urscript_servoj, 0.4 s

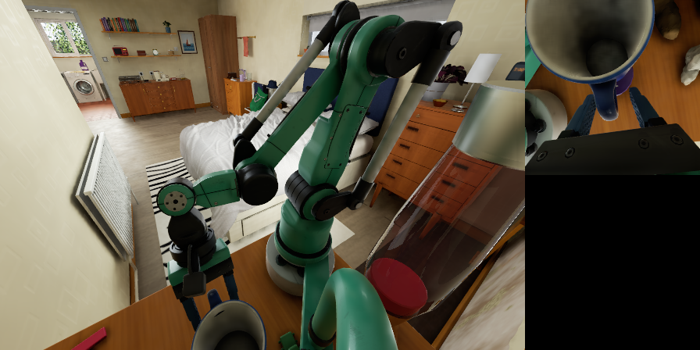R joints -33 -11 138 23 95 79, 115 156 88, -28 28 -92, 71 71 0, 46. Camera 21 254 405, 19 -80 -56, -97 -24 0
servoj([-0.5728, -0.1987, 2.4003, 0.3941, 1.6527, 1.3733])
rq_move(101)

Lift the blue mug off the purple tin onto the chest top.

rq_move(255)
